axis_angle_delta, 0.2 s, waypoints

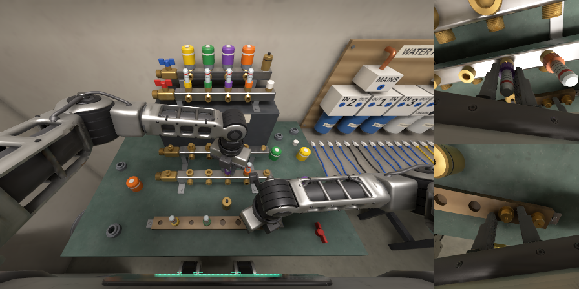R 223 -119 833, 0 0 -100, 43 -90 0, 33. L 373 -39 888, 0 0 -100, -43 -91 0, 23. Base. Head 0 50. Camera 117 0 1331, 64 0 -77, 0 -100 0

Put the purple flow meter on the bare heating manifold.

right position: 0.0 0.0 0.0; gripper: 0.0
left position: 0.0 0.1 0.0; gripper: 3.3
base: 0.0 0.0 0.0
head: 0.0 -0.1
